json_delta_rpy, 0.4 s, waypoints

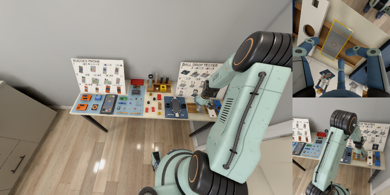R 367 -267 38, -3 -14 -99, 17 98 -14, 56, tips 0 -69 146, 17 10 133, -17 10 133. Base. Camera 42 202 744, 54 -6 -84, -11 -99 0

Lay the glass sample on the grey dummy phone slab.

{"arm": {"position": {"x": 0.7, "y": 0.9, "z": -29.8}, "rotation": {"roll": -0.9, "pitch": -0.4, "yaw": 0.0}, "grip": 0.39, "thumb": {"thumb_x": 0.0, "thumb_y": 2.2, "thumb_z": 0.0}, "index": {"index_x": -0.2, "index_y": 0.0, "index_z": 0.2}, "middle": {"middle_x": -0.2, "middle_y": 0.2, "middle_z": 0.2}}, "base": {"forward": 0.0, "left": 0.1, "turn_left": 0.0}}
